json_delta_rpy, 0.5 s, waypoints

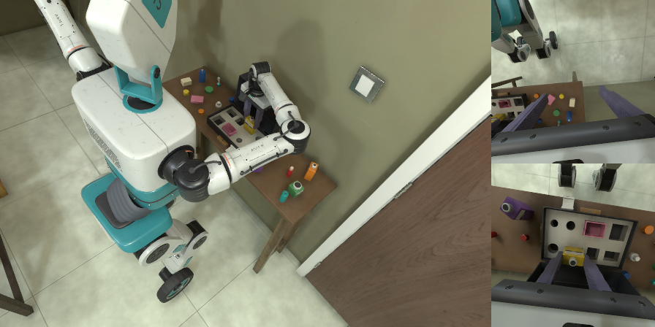R 499 -53 88, 5 0 -100, 5 100 1, 51. L 341 389 262, 0 0 -100, 0 100 0, 128. Base. Camera -204 -559 980, 48 33 -81, 71 -69 14

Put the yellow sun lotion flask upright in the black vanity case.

{"right": {"position": {"x": 0.1, "y": 0.1, "z": -12.6}, "rotation": {"roll": -0.5, "pitch": 0.1, "yaw": 0.0}, "grip": 0.32}}
